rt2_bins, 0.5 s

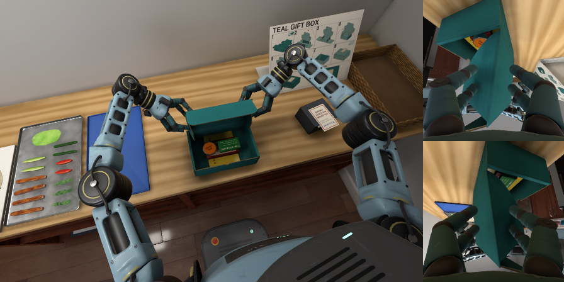R 557 -119 1048, -26 70 -66, -94 -34 1, 49, tips 19 -33 132, 19 33 131, -19 35 131, -19 -33 131. L 564 122 1047, -30 -69 -66, 92 -39 -1, 49, tips 19 33 131, 19 -33 131, -19 -35 131, -19 34 131. Base. Camera 171 106 1681, 41 -8 -91, -24 -97 -2

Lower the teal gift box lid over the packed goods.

0 118 128 126 126 106 130 143 128 128 128 128 128 128 128 127 128 128 128 128 118 128 125 127 106 126 142 128 128 128 128 128 128 128 130 128 128 128 128 128 128 128
